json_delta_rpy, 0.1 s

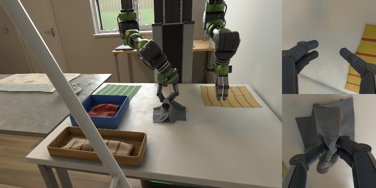R 343 -5 75, 0 0 -100, 1 -100 0, 0, tips 0 -6 145, 12 10 146, -12 9 146. L 309 223 87, 33 0 -94, -94 -1 -33, 41, tips 0 30 145, 12 -28 147, -12 -28 147. Base. Camera 1071 42 451, -88 -21 -42, -19 98 -7

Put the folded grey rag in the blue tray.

{"right": {"position": {"x": 0.8, "y": -1.3, "z": 8.5}}}
